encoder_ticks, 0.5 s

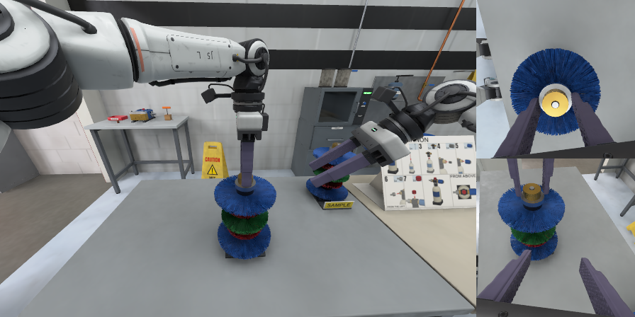R joints 110 53 -93 84 -49 71 -45, 544 -164 253, 18 68 -71, 97 -25 0, 78. L joints 130 -1 -123 54 -40 92 141, 518 22 249, 0 0 -100, 99 12 0, 50. Torso joints 228. Base. Camera 162 9 469, 90 8 -43, 9 -100 0
3296,2652,993,3003,1495,2855,1536,78,3525,2038,653,2664,1594,3097,3650,50,228,0,0,2048

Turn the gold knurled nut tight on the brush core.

3296,2651,993,3003,1495,2855,1536,78,3515,2044,677,2664,1571,3105,3530,29,228,0,0,2048
